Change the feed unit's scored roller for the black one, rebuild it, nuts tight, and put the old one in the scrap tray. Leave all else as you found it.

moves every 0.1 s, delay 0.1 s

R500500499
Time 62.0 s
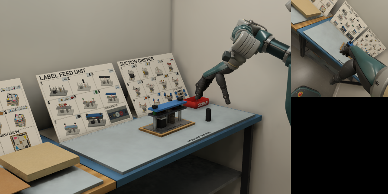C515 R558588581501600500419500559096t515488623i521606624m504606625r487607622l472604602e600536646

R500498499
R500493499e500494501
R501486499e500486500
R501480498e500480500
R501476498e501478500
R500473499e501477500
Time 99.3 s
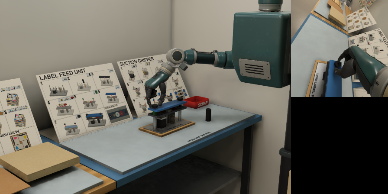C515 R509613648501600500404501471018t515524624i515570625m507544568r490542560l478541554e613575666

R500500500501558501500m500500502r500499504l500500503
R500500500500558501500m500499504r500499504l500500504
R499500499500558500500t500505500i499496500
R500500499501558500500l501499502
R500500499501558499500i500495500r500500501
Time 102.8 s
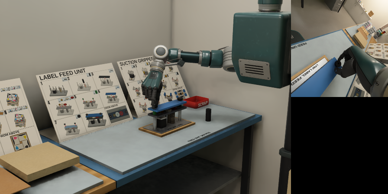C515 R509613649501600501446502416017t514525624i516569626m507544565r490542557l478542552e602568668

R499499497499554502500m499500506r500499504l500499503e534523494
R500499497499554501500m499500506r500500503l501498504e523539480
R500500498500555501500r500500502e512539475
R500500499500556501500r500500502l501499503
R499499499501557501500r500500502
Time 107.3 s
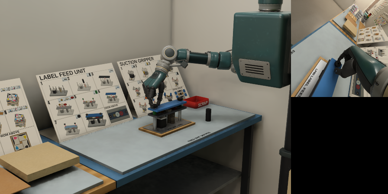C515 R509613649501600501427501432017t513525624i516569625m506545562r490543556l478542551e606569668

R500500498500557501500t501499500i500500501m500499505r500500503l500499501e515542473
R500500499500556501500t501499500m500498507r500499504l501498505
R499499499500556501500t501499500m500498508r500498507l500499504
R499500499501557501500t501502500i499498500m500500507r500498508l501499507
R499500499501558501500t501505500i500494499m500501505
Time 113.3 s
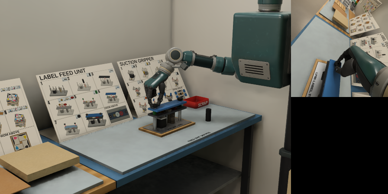C515 R509613649500600501427501432009t514530624i515564626m507545562r490542556l478541551e604573665

R500498498500461499500
R500497499500476499500
R500498499500489500500
hold
hold
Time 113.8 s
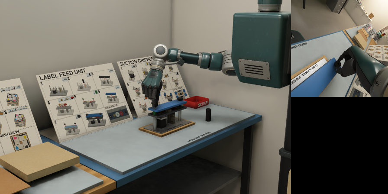C515 R509612649499600500468500405010t514530624i515563626m507545562r490543556l478541551e594570664

R500496498
R500493497500501499500
R503490492500507500500
R506490485500512500500
R509497478500516500500
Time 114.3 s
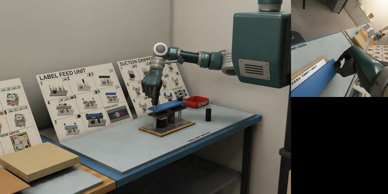C515 R510609647500600500462500407010t514530624i515563626m507545562r490543556l478541551e597570665

R510506474500518500500
R511513473500519500500
R510514473499519500500
R510516474499519500500
R510518475500519500500
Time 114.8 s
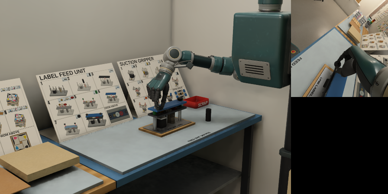C515 R515613634500600500434500425010t514530624i515563626m507545562r490543556l478541551e609578664

R509519476500519500500
R508521478500519500500
R507523480500519500500
R507525482500519500500
R506527485500519501500
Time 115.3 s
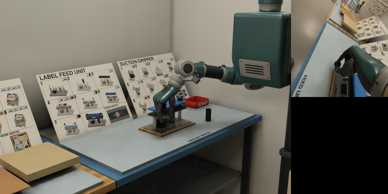C515 R520624623501600500413501451010t514530624i515563626m507545562r490543556l478541551e618587658

R504528489500518500500
R503527493500517500500
R502525496501515500500
R501518497501509500500
R500511498
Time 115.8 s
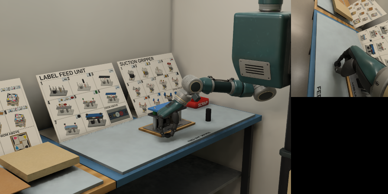C515 R522638619501600500402501479010t514530624i515563626m507545562r490543556l478541551e623595649

R500505499
R500502499
R500500499
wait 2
R500499499t501507498i501491497
Rt500501500i500499500
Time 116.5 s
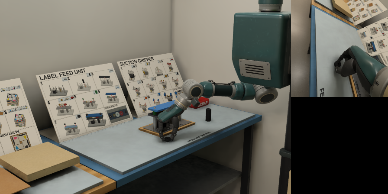C515 R521640619501600500402501480010t514530624i515563626m507545562r490543556l478541551e624596649

R500498499t500499500i500501500
R500497499t500499500i500502500
R500495499t500499500i500502500
R500491499500501500500t500498500i500503500
R501480501500505500500t500495500i500505500m500499504r500498504l500500502
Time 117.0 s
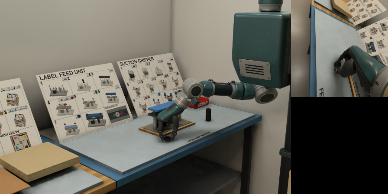C515 R521639620501600500402501480014t514527624i515566626m507545562r490543556l478541551e623595649

R502469504500510500500t501496500m500498507r500499503l500499503
R505461513500515500500m499499508r500498507l501498506
R507458523500518500500m499500506r500500504
R510461533500519500500m500500505r500500504l500500503
R512466539500519500500m500500502r500500502l500500502
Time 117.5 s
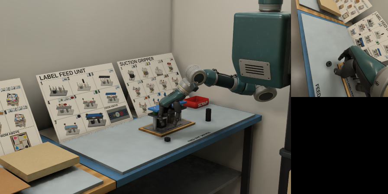C515 R523621627500600500400500504019t515523624i515571626m506543571r490541562l479539557e624593652

R514473544501519500500m500500502r500500502
R514477546501519500500
R514481548500519500500r500499501l501500501
R515483549500519500500r500499501
R515485549501519500500
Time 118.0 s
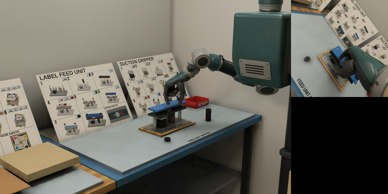C515 R530609652500600499407500538019t515523624i515571626m506543574r490541565l479539559e631587658

R515487549501519500500r500499501
R514492547500518500500
R513498542500516500500
R509505529501512500500
R505510516501509500500
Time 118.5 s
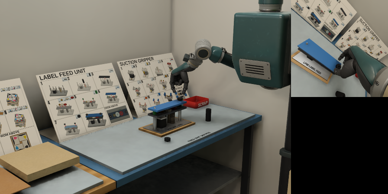C515 R536605675500600499422500563019t515523624i515571626m506543574r490540566l479539559e635583661

R502508505
hold
hold
hold
hold
R500503499
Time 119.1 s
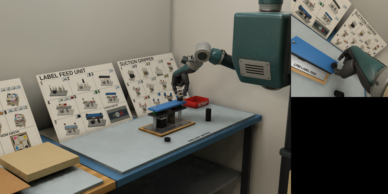C515 R538608679500600500427500569019t515523624i515571626m506543574r490540566l479539559e635584660

R500507499500500499500
R500511499
R500512498
R500510498e504500499
R500507498
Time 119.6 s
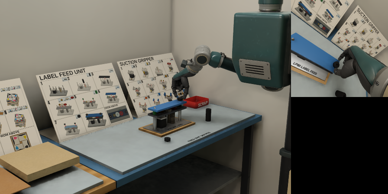C515 R538613679501600500427501569019t515523624i515571626m506543574r490540566l479539559e636585659

R500505499
R500503499
hold
hold
Rt500505500i500494500
hold
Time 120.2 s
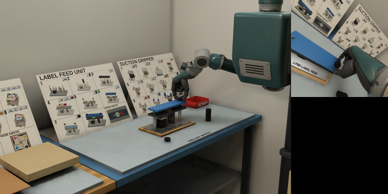C515 R538614680501600500427500569018t515524624i515570626m506543574r490540566l479539559e637585659

Rt500505500i500494500
Rt501500500i500494500
Ri500494500
Rt500506498i500494498
R500500498t500512497i501490496m500500497r500500497l500500498
Rt501517496i502486495
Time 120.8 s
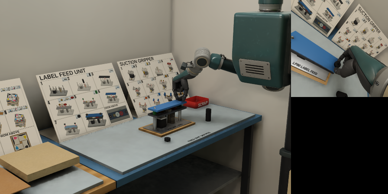C515 R538614680501600500427500569012t515527624i515564626m506543574r490540566l479539559e637585659

Rm500500497r500500497l501500497
Rm500500497r500500497
Rt501509498i501490497m500500497l501501498
Rt501505499i501494499m500500497r500500497l500500498
Rm500500497l500500498
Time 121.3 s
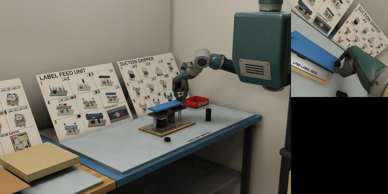C515 R538614680501600500427500569010t515529624i515564625m506544569r490540562l479540556e637585659

Rt501507498i501493498m500500497r500501498l500500498
R500500499500499501500r500501498l500501498
R500500499500498501500
R500499498500498500500
R500499498500488499500m500501499r500502499
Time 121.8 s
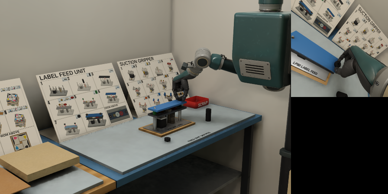C515 R538614680500600500426500568011t515528624i515564625m507544565r490540558l478541553e637585659

R500499498501470499500
R500499499501456500500
R500499499500452500500i501491498
R500499500500451500500t499509498i502489497m500500499r500501499l500501499
R500499500500450500500t498510497i502487496
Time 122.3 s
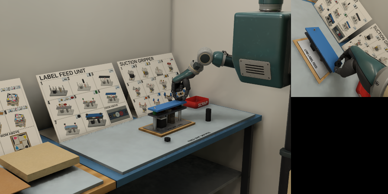C515 R538615679501600500401501511010t517529624i515564625m507545564r490542558l478541552e641575665

R500499500500449500500t498513497i502486496
R500499499500448500500t498514496i502485495m500500499r499500499
R500499499500447500500
R500499499500447500500l500500499
R500499499500447500500
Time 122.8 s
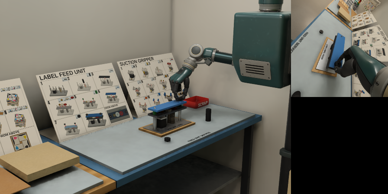C515 R538614679500600501424501434010t516530624i515563625m507545563r490543556l478542551e630572669

R500500499500447499500
R500500499500447499500
R499500498501446499500e453473504
R500500498501455499500t498508498i501490497e464468506
R500499499t499502500i500499500
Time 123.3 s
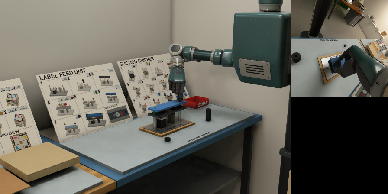C515 R538614679499600500518500402010t517529624i515563625m507545563r489543556l478542551e603561672

R500499499500503499500t500499500i500501500e501488505
R500500499500530500500t500499500i500501500e524498507
R501500499500549500500t500498500i500502500
R502499499500557500500t500498500i500502500
R501499499499558500500t500497500i500503500
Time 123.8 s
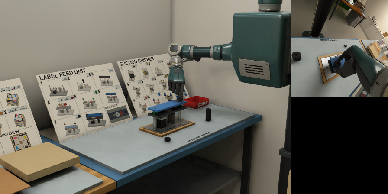C515 R538614680500600500481500402014t516527624i515566625m507545563r489543556l478542551e616561674

R500499499499558501500i500504500
R500499498500556501500m500499505r500498503l500499501
R500498498500552501500t499499500m500499506r501497504l501498505
R500498498500548501500m500500506r500499506l501499504
R500499498500545501500t499499500m500500506r500500504l501498504e525492498
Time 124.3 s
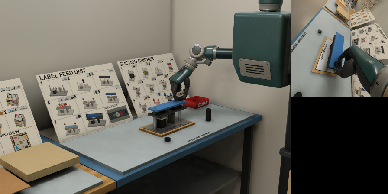C515 R538614680501600500408501461018t516524624i515570625m507543568r490540559l478540554e640561673

R500500498500543501500m500500505r500500502l501499504
R500500498500542501500r500500502l500499504
R500500497499543500500r500500502
R499499498500545500500m499500501r500500502
R499500499500548501500r500500502
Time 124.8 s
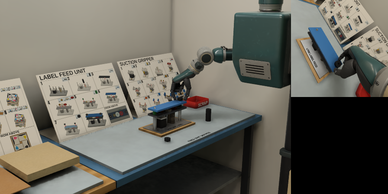C515 R538614679501600499407501537019t515523624i515571625m507543573r490540564l478539559e643563671

R499500499500553501500m500500501r500500502
R500500499500557500500e461526493
R500500499500559499500
R500500499500546499500
R500500498500524499500
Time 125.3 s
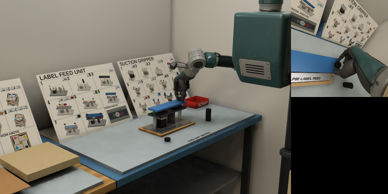C515 R538614680499600500468500595019t515523624i515571625m506543574r490540566l478539559e629574668

R502500498
hold
hold
hold
hold
